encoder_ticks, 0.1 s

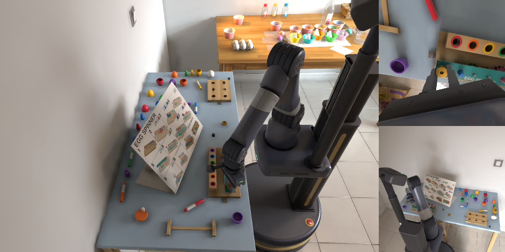R joints -49 30 100 0 50 21, 318 301 57, 0 0 -100, 47 -88 0, 25. Torso joints 417. Base. Camera 407 874 957, 8 -71 -70, -100 -6 -5
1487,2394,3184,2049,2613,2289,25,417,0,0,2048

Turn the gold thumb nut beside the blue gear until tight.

1486,2393,3183,2048,2614,2626,19,417,0,0,2048
